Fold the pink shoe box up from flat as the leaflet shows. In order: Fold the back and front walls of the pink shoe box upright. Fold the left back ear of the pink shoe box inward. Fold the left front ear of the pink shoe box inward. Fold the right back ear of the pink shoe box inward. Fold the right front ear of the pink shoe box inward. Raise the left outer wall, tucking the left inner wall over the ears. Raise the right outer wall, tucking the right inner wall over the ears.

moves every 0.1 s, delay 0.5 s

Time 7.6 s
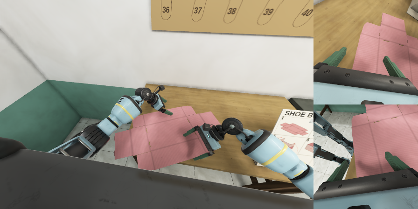C548 R538632302430570487475494597110e620591246 L519632366570570514525494403110e434599297

R500520497 L505523496
R500512499 L501513499
R499508500 L500509500
R500505500 L500506500
hold
hold
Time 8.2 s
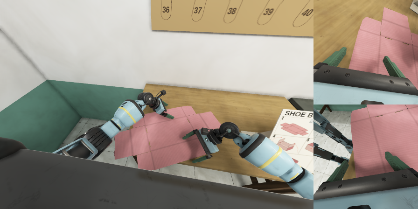C548 R538640301430570487475494597110e619593245 L522641364570571513525493403110e437601295

hold
R500502500
R500502500500500499500
hold
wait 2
R499502506 L501502495
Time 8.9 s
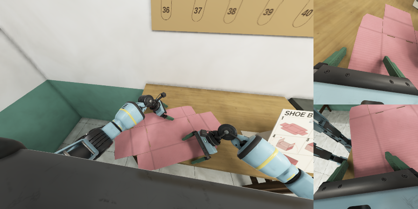C548 R538643301430570487475494597110e618594244 L522644364570570514525494403110e438602295

R498502511501500500500 L502503489499500501500
R497502514 L503503487498501501500
R497502512 L503503489
R498502509 L502503493
hold
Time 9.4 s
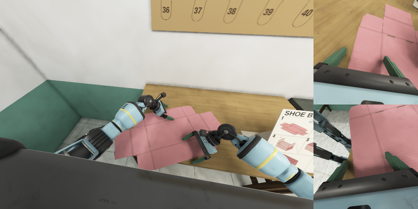C548 R537643301431571486475495597110e618594245 L522644364570570514525494403110e437602295

L501503496
hold
R499500505 L501502496
R499496506 L501498495
R498492506 L502494494
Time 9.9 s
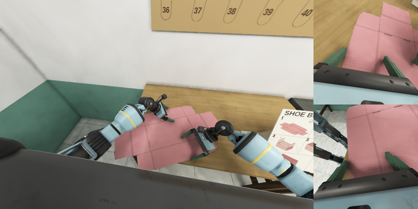C548 R537643305431571484474497597110e616595248 L522644360569571514525495403110e436604293

R496490504503503501500 L504492494498503500500
R492492502503506501500 L506494493498506500500
R487495501503510500500 L508496493498510499500
R482495500503513500500 L510497493498513499500
R479495499502516500500 L510497492498516500500
R477495499502517501500 L510498490498517500500
R478495500502516501500 L510498490498516500500
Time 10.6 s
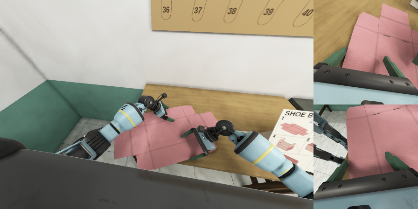C548 R536641304431571486476496597110e616594248 L522642360569571513524495403110e435603293

R480495501502515500500 L508498489498515500500
R484495503502512500500 L506497490498512500500
R490494505502508500500 L504497491499508500500
R496488508502505500500 L502490490
R500481511 L500484488
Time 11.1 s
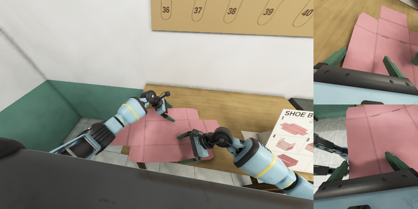C548 R527639302430571501497495600110e617596243 L526640359570571498503494400110e440597298

R502478515 L499482485
R503479517 L499483483
R503481519 L498485482497502501500e492507495
R503485519 L498488482e494507495
R503492514 L499495487e496504496
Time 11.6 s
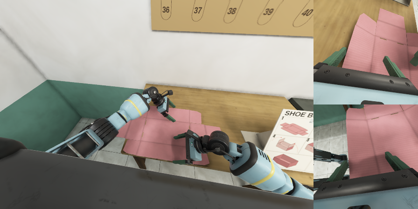C548 R519635301431571513514495599110e615599241 L528635356569571487486495401110e444593301

hold
R500499501 L500498499
hold
hold
hold
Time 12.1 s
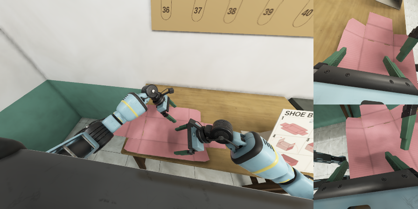C548 R521625308431571514515495599110e615596247 L527627348568571485485494401110e438596300

R490505498499499501500 L490504513500499499500
R479510497498498501500 L480508526499498499500
R474513497497497500500 L475510532499497499500
R476514496496497500500 L477511531499497500500
R485522492495499501500 L487518525498498500500
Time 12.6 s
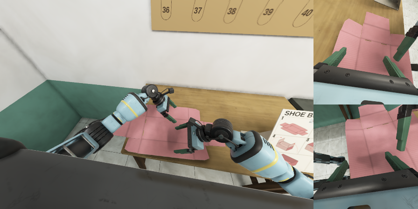C548 R521625309431571515515494599110e614596248 L527627348568571484485493401110e438596299

R494531488493500501500 L497524519497500500500
R499531490 L502525510496500501500
R500525496498500500500 L501520503495500501500
R500515499 L499512496495500501500
L498501492495501501500
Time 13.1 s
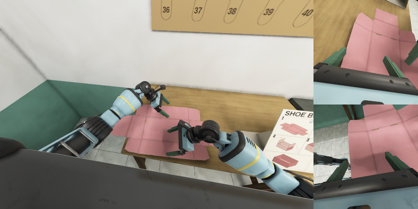C548 R510631307430570509511499599110e608600251 L517632361570570486489491401110e438592303

R501507499 L496490490493503501500
L496476490492505501500
L496469485492507502500
L495468479491508502500
L494472473491508502500
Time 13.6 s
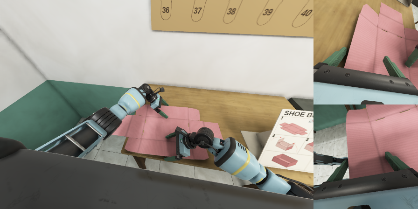C548 R509642305429570506511503599110e605604249 L517641364569569479488483402110e449584308

L493477468491508502500
L494485465492505502500e484520489
L496493464494502501500
L497501466491501502500
L498505470486501503500
